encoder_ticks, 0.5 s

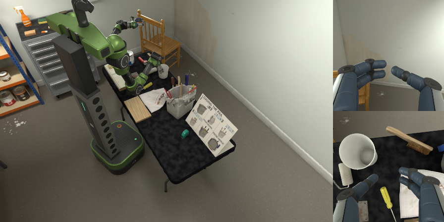R joints -11 11 101 23 -79 116, 603 -107 176, 28 -16 -95, -35 -94 6, 45, tips 0 -32 145, 12 31 146, -12 31 146. L joints 22 38 64 88 -75 10, 844 327 427, 97 -23 3, -23 -97 -2, 9, tips 0 14 129, 12 -12 130, -12 -12 131. Torso joints 660. Base. Camera -612 -1259 1565, 48 42 -77, 66 -75 -1
1925,2174,3197,2314,1154,3372,45,0,-32,145,12,31,146,-12,31,146,2297,2480,2777,3047,1193,2163,9,0,14,129,12,-12,130,-12,-12,131,660,0,0,2048

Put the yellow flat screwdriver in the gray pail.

1895,2149,3102,2456,1085,3326,45,0,-32,145,12,31,146,-12,31,146,2297,2481,2776,3047,1193,2162,9,0,14,129,12,-13,130,-12,-12,131,660,0,0,2048
